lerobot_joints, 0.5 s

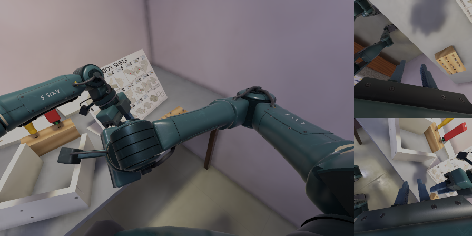R joints 71 21 -81 129 -139 91 4, 383 32 227, 54 32 -78, 82 2 57, 23. L joints 85 8 -92 58 -69 78 105, 521 -36 175, -22 -36 -91, 86 -52 0, 40. Torso joints 405. Base. Head -22 42. Camera 107 -32 580, 69 -28 -67, -37 -93 0
{"right_j1.pos": 71.1, "right_j2.pos": 21.0, "right_j3.pos": -80.8, "right_j4.pos": 129.5, "right_j5.pos": -139.4, "right_j6.pos": 91.0, "right_j7.pos": 4.3, "right_grip.pos": 21, "left_j1.pos": 84.7, "left_j2.pos": 8.3, "left_j3.pos": -91.7, "left_j4.pos": 58.0, "left_j5.pos": -69.3, "left_j6.pos": 77.7, "left_j7.pos": 105.2, "left_grip.pos": 36, "t1.pos": 405.4, "forward.pos": 0.0, "left.pos": 0.0, "turn_left.pos": 0.0, "pan.pos": -21.9, "tilt.pos": 42.0}

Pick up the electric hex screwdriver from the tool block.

{"right_j1.pos": 71.2, "right_j2.pos": 21.0, "right_j3.pos": -80.8, "right_j4.pos": 129.5, "right_j5.pos": -139.4, "right_j6.pos": 91.1, "right_j7.pos": 4.3, "right_grip.pos": 21, "left_j1.pos": 93.6, "left_j2.pos": 18.2, "left_j3.pos": -103.2, "left_j4.pos": 77.3, "left_j5.pos": -90.3, "left_j6.pos": 73.0, "left_j7.pos": 107.1, "left_grip.pos": 64, "t1.pos": 405.4, "forward.pos": 0.0, "left.pos": -0.2, "turn_left.pos": 0.0, "pan.pos": -21.9, "tilt.pos": 42.0}
